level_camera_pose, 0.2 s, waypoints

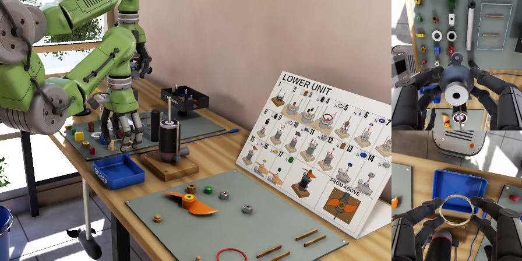R -179 460 1026, 0 100 0, -72 0 70, 47, tips 19 -31 146, 18 32 147, -18 31 147, -18 -31 146. L -186 334 1248, 0 100 1, 83 0 56, 42, tips 18 29 146, 18 -29 147, -18 -30 147, -18 30 146. Base. Camera 555, 1 38 93, 100 -4 0
R455615507500600500428500570047t500500500i500500500m500500500r500500500 L454583562500600501583500556042t500500500i500500500m500500500r500500500 B500500500

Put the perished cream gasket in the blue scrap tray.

R452624505500600500440500580033t500501500i500496499m500497500r500504499 L454583562500600500583500556028t500492498i501512498m501514497r501486497
